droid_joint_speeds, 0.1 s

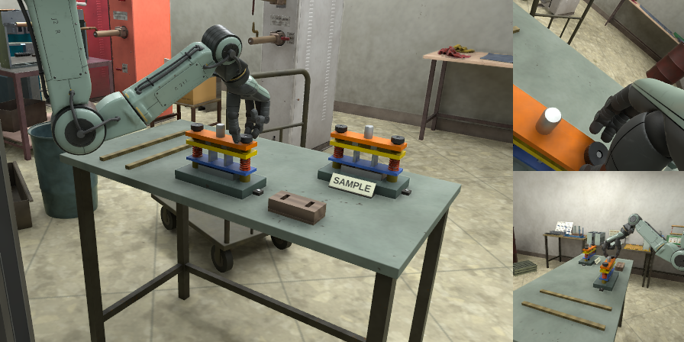R joints -9 -2 125 19 -91 -27, 484 152 153, 0 0 -100, 74 67 0, 42, tips 20 26 148, 31 88 150, 8 87 150, -13 49 80. Torso joints 718. Base. Camera 218 -998 507, 24 90 -36, 97 -24 4

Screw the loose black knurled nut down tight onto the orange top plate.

[0.01, -0.05, 0.04, 0.00, 0.02, -0.01, 0.62, 0.000, 0.000, 0.000, 0.000, 0.000, 0.000, 0.000, 0.000, 0.000, 0.000, 0.000, 0.000, 0.000, 0.000, 0.000, 0.00]
